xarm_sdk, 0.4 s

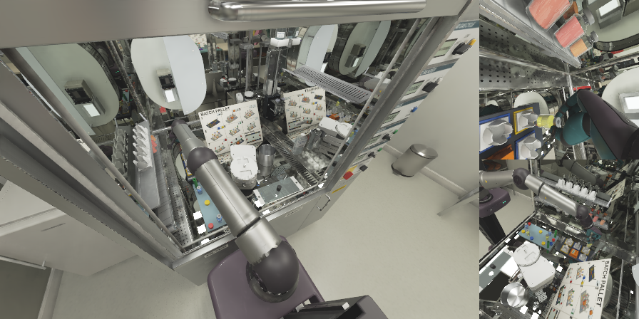R 868 126 139, 27 -33 -90, 76 65 -1, 7, tips 15 31 124, 16 61 125, 7 45 63, -10 43 56, -22 41 51. Base. Camera 18 121 784, 63 -29 -72, -42 -91 0
arm.set_servo_cartesian([867.9, 125.8, 138.6, -179.6, 25.4, 130.6])
arm.set_gripper_position(65)
arm.move_thumb(15.2, 30.5, 124.4)
arm.move_index(15.5, 60.6, 125.1)
arm.move_middle(6.9, 45.2, 62.6)
arm.move_ring(-9.8, 42.9, 55.7)
arm.move_little(-21.7, 41.5, 50.7)
base.move(0.0, 0.0, 0.0)

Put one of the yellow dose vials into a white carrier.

arm.set_servo_cartesian([872.0, 125.7, 118.5, -179.8, 26.0, 130.5])
arm.set_gripper_position(0)
arm.move_thumb(16.2, 42.1, 121.4)
arm.move_index(17.0, 49.9, 121.5)
arm.move_middle(6.9, 45.2, 62.5)
arm.move_ring(-9.9, 43.1, 55.6)
arm.move_little(-21.2, 41.3, 50.9)
base.move(-0.1, -0.2, 0.0)
